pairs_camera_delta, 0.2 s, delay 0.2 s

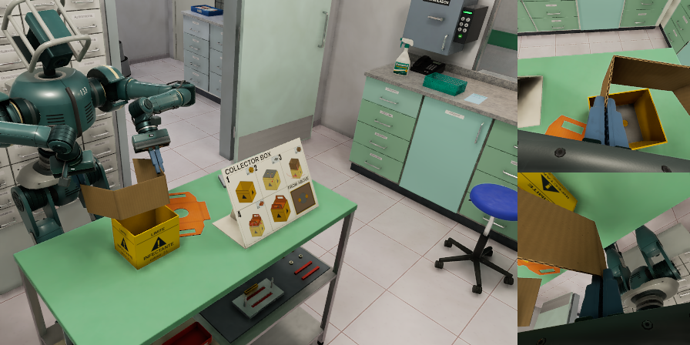R -534 30 1299, -11 56 82, -95 19 -25, 2. L -311 -10 1359, 32 94 -13, -89 25 -37, 2. Base. Camera 1001, 7 -85 -52

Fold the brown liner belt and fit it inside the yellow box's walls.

R: position x=+12 y=-6 z=+29 rotation rx=+1.3 ry=+32.1 rz=+17.0 grip=-2 | L: position x=-34 y=+24 z=-24 rotation rx=-1.0 ry=-15.4 rz=-9.2 grip=-2 | base forward=+0 left=+0 turn_left=+0.0
